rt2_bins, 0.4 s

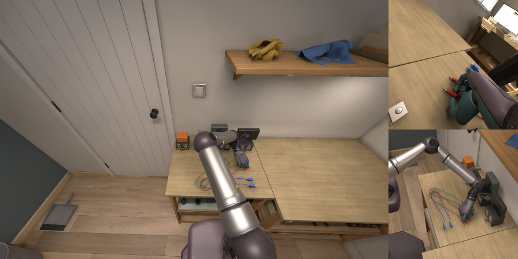R 533 -166 -1, 7 -13 -99, -88 -47 0, 5, tips 18 32 107, 18 61 108, 6 43 74, -10 40 66, -21 39 60. Base. Camera 26 156 801, 73 2 -69, 3 -100 0

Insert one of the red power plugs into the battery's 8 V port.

0 130 129 126 128 128 128 241 128 128 128 128 128 128 128 128 128 128 128 128 128 128 128 128 128 128
